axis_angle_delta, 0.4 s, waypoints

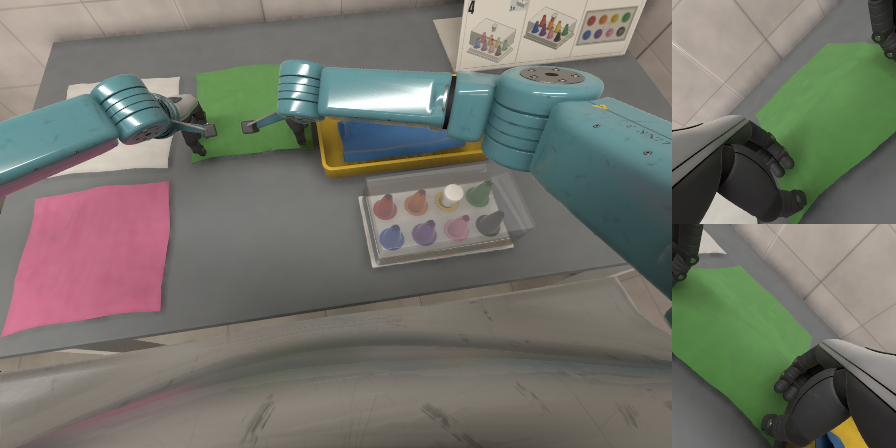R 563 -3 26, -1 -1 -100, 100 0 -1, 28, tips 15 26 124, 21 68 125, 4 69 125. L 566 193 27, 0 0 -100, -100 1 0, 27, tips 15 -26 124, 21 -68 125, 4 -68 125. Base. Head -9 66. Camera 118 -9 547, 40 -6 -91, -15 -99 0

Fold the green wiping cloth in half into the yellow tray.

right position: 0.0 -0.1 -1.3; rotation: 0.64 -0.76 0.07 0.1; thumb: 0.1 -0.1 0.0; index: 0.0 0.0 0.0; middle: 0.0 0.0 0.0
left position: 0.0 0.0 -1.3; rotation: -0.10 -0.59 0.80 0.1; gripper: 2.8; thumb: 0.0 0.0 0.0; index: 0.0 0.0 0.0; middle: 0.0 0.0 0.0
base: 0.0 0.0 0.0
